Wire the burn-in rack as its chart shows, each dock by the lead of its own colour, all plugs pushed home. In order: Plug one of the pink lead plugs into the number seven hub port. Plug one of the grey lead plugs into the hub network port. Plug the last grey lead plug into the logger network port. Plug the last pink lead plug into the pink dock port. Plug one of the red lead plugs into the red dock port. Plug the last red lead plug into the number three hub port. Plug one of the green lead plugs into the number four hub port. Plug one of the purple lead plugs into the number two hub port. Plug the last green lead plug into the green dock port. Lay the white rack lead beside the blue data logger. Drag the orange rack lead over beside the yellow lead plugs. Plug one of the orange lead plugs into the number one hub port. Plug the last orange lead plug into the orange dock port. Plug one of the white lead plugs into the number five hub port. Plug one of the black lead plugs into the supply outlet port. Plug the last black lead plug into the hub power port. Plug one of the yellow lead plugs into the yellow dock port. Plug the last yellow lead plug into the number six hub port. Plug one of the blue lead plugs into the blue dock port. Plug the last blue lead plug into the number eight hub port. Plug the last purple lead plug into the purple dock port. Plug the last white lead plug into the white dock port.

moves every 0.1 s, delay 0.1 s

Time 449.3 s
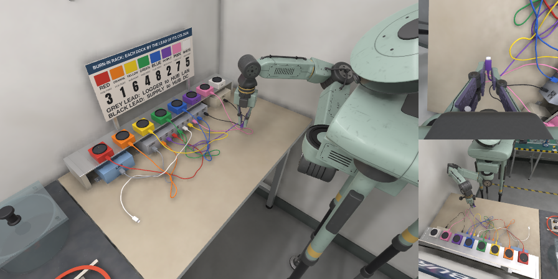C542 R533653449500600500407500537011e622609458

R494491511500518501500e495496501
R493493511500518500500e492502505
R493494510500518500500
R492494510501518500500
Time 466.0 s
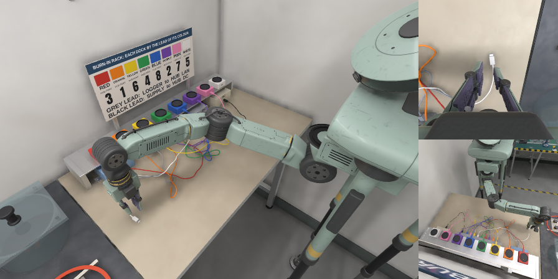C542 R434669354500600500433500426022e504625408

R499504499
hold
hold
hold
hold
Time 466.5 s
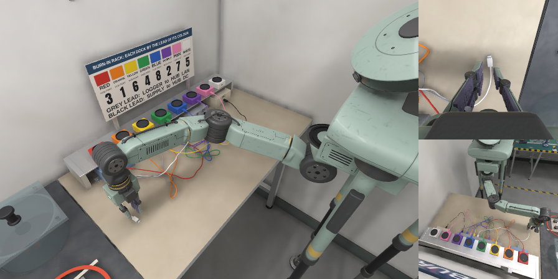C542 R433671354500600500435500424022e503627408

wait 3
R499502500500498500500
R498505500500495500500
R497508501500493500500
R497510501500493500500
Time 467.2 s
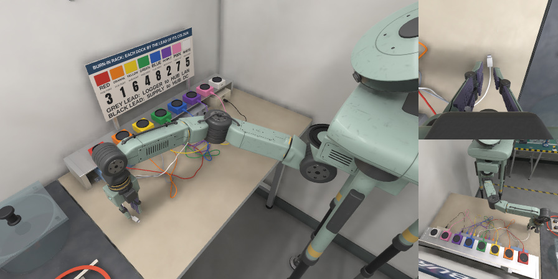C542 R433672354500600500438500421022e503628408

R498511500
R499511499500498500500
R499510499
R499506500e500500500
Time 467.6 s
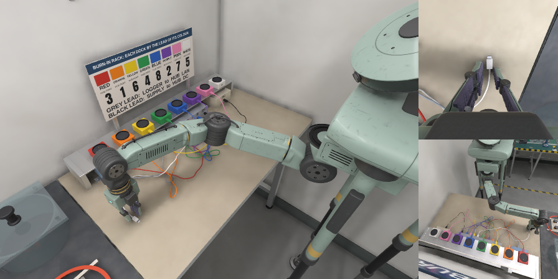C542 R432677354500600500443500418022e503630408

R499503500
hold
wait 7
R500500500500500500485
hold
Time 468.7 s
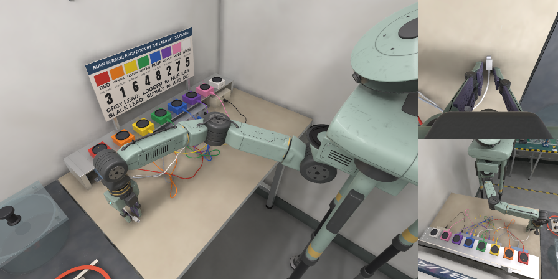C542 R431678354500600500443500418022e503630408

hold
hold
hold
hold
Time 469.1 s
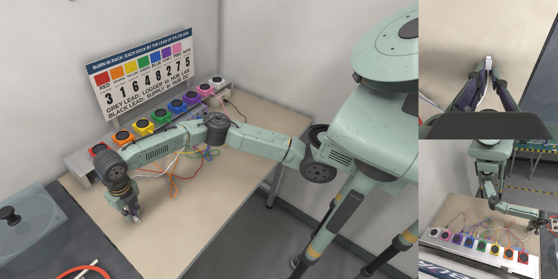C542 R431678354500600500443500418012e503630408

hold
hold
hold
hold
R500500500500500500515
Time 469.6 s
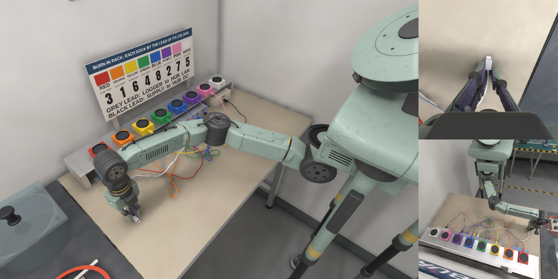C542 R431678354500600500443500418011e503630408

R500500500500500500506
hold
hold
hold
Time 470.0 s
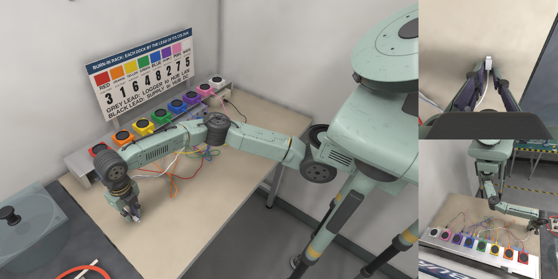C542 R431678354500600500443500418018e503630408

hold
R501501499
R502501499
R502501499
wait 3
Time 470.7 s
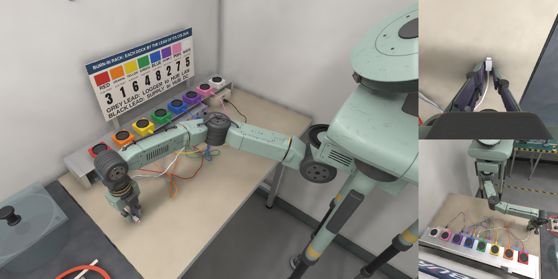C542 R432678353500600500443500418017e503630408

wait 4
R501501500500500500491
R501501500500500500491
R500501500500500500489
hold
hold
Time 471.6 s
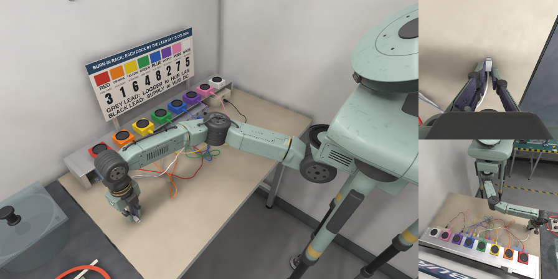C542 R432678353500600500443500418012e503631408

R500500500
hold
hold
hold
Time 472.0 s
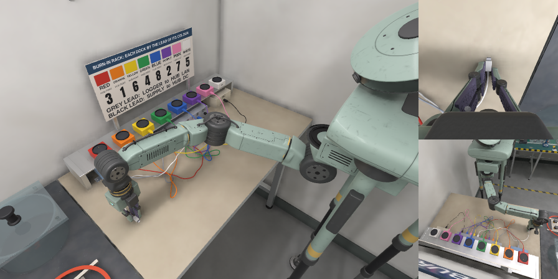C542 R432678353500600500443500418011e503631408

hold
R501491500500502500500
R503481501500505500500
R506471502500509500500
R508467504500512500500e505481503
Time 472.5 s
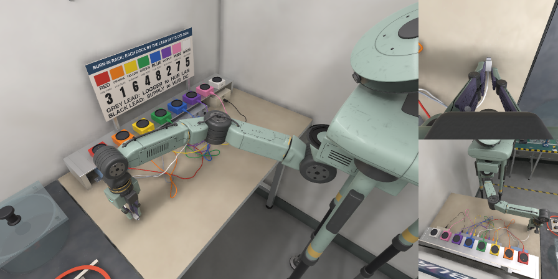C542 R433673354500600500439500421011e503629408

R509470506500516500500
R510475507500518499500
R510480507500519499500
R509482507500518500500
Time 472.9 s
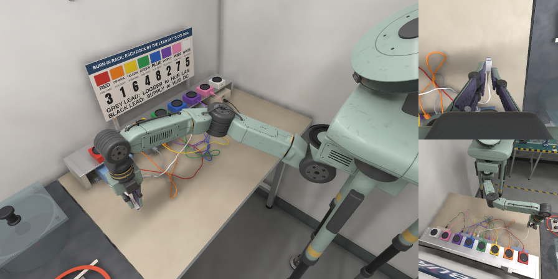C542 R437661356500600500422500437011e505622410

R510484508500518500500e507489509
R510485509500519500500
R510486509500519499500
R510486509500518499500
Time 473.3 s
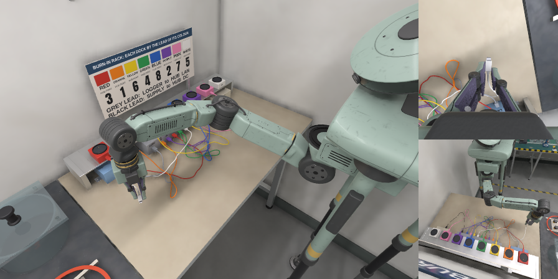C542 R441655359499600500409499458011e508618414

R510485509500518500500
R511486509500519500500e509488510
R511486509500519500500
R511486508500518500500
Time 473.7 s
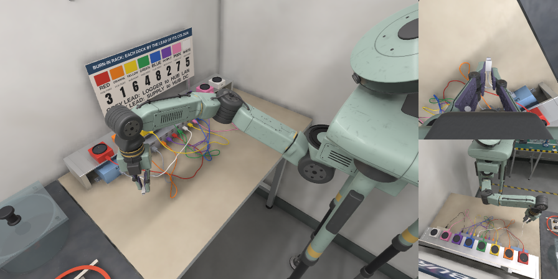C542 R446648363499600500401499488011e512614418

R510487509500519499500
R509487509500519499500
R509487509500519500500e509489508
R510487509500518500500
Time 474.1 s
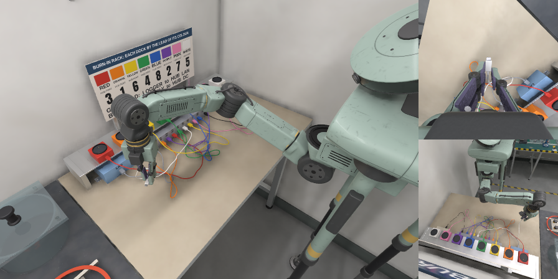C542 R449643366500600500401500512011e515610422

R511486511500519500500
R511487511500519499500
R510488512500519499500e512489508
R510490512500518500500
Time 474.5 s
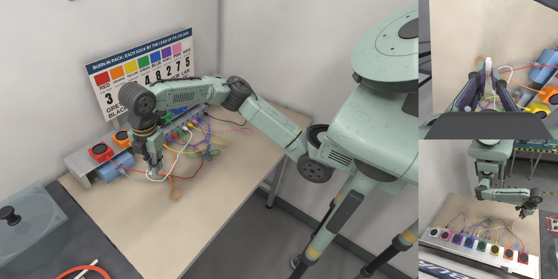C542 R455637371500600500409500542011e519606426

R511490514500519500500
R511491515500519500500
R511494518500518499500
R512496521500518499500e517493515
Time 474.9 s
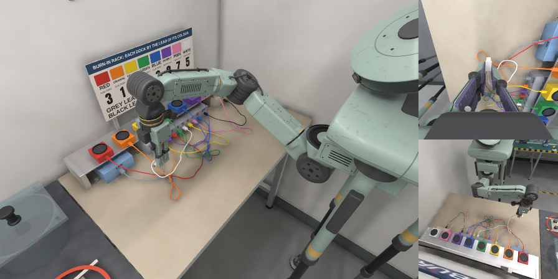C542 R459633377499600500424499565011e525602430

R513497522500519500500
R513497522500518500500
R508498514500511500500
hold
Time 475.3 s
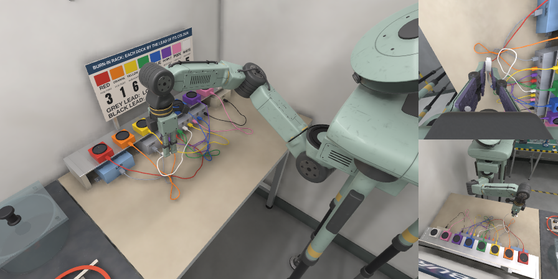C542 R464632385499600500442500581011e532600437

hold
hold
R505500511500507500500
R510500521500515500500
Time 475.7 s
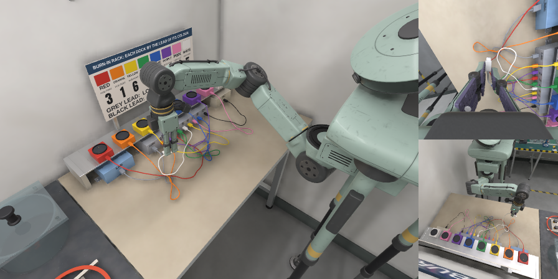C542 R465632387500600500445500584011e533600437

R512499526499519500500
R511498526500519499500e514506516
R510499526500519499500
R511500525500519500500
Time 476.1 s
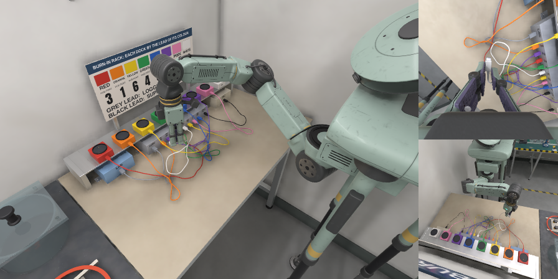C542 R470631397500600500470500595011e540600444

R513499525500518500500
R513498524500518500500
R512498523500519499500
R513498524500519499500e522493508
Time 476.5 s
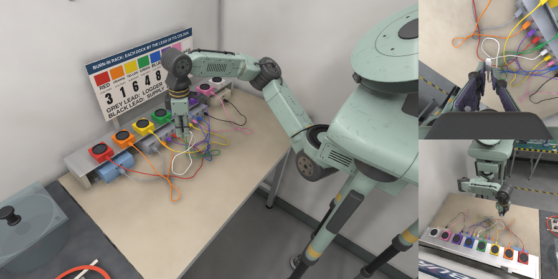C542 R475631408500600500497500600011e548600450

R514499526500518500500
R515501528500518500500
R517502532500517499500
R517503534500514499500e527501510
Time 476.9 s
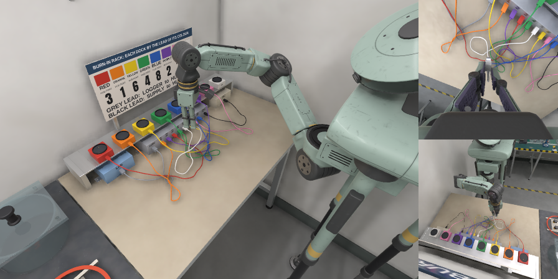C542 R481631419500600500524500597011e558599454

R518503533501510500500
R518504533501507500500
R518504532500504500500
R518505534500504499500e525506509
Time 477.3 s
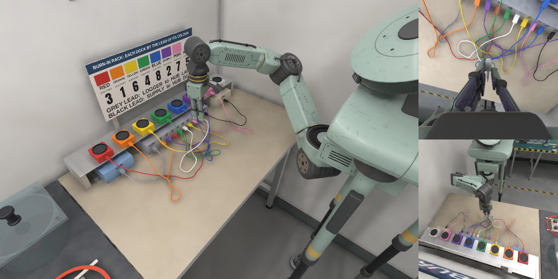C542 R489632433500600500537500593011e569600458

R518504534500504499500
R519503535500504500500
R520503535500504500500
R520503533501504500500e524505504
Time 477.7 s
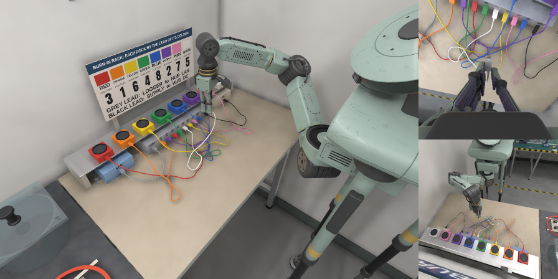C542 R497634448500600500542501591011e580603462

R518504532501504499500
R516505531501504499500e519503502
R517506532500504500500e521499500
R518506532500504500500
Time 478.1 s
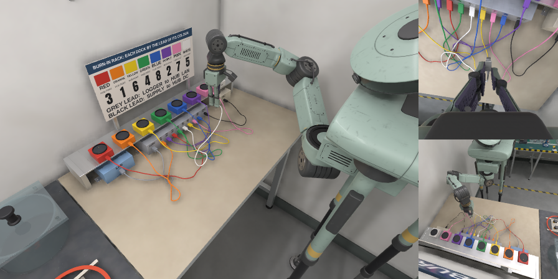C542 R504635460500600500547500588011e588606463

R519506533500504500500
R518506533500504500500e516506502
R515504527501503500500
R512502518501502500500
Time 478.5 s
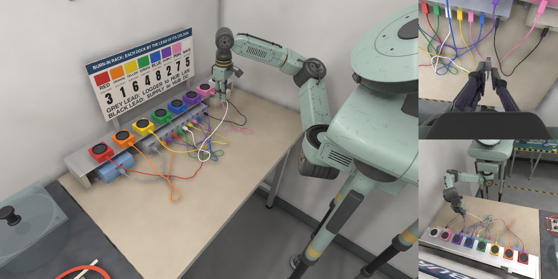C542 R513638475500600499553501585011e596608464

R506501509
hold
R500500500
hold
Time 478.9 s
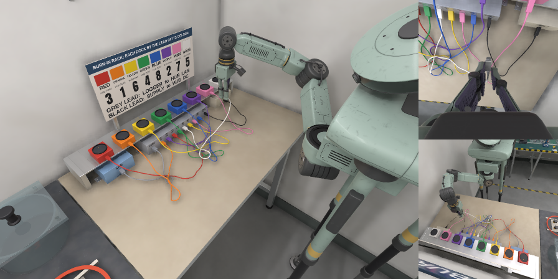C542 R515639478500600500554500584011e599608464

hold
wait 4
R502501505500501500500
R504502509
R506503515500501500500
